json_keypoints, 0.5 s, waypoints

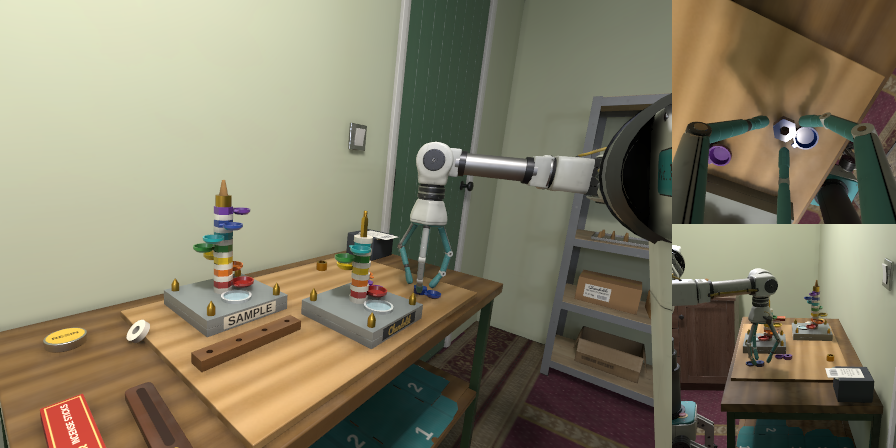R 415 -470 36, 0 0 -100, -97 23 0, 46, tips 0 -29 200, 25 15 200, -26 15 200. Base. Camera 152 290 310, 55 -81 -18, -82 -57 7
{"arm": {"points": [414.6, -469.8, 155.6, 447.1, -477.8, 35.7, 382.9, -462.5, 35.5], "thumb": [0.0, -29.2, 199.6], "index": [25.2, 14.7, 199.8], "middle": [-25.8, 15.0, 199.9]}, "base": [0.0, 0.0, 0.000]}

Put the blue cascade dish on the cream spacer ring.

{"arm": {"points": [414.2, -469.3, 146.6, 443.7, -476.5, 26.8, 385.7, -462.7, 26.5], "thumb": [0.0, -23.2, 199.6], "index": [20.2, 11.7, 199.8], "middle": [-20.8, 12.0, 199.9]}, "base": [0.1, -0.1, 0.000]}
